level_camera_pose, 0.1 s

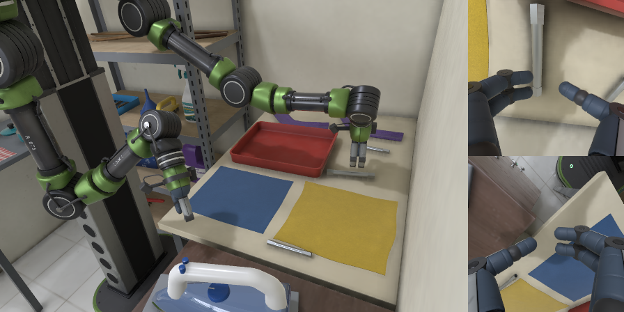R -179 530 589, 0 100 1, -37 -1 93, 22, tips 0 -20 129, 12 19 130, -12 19 130. L 320 562 811, 3 100 3, 34 -4 94, 32, tips 0 25 130, 12 -24 131, -12 -24 131. Base. Camera 592, -6 53 85, 99 11 0
R455632397500600501463499593022t500500500i500500500m500500500 L580641453503600503534496594032t500500500i500500500m500500500 B500500500

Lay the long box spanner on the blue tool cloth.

R455632397500600500463499593022 L579642452502600504533496594032
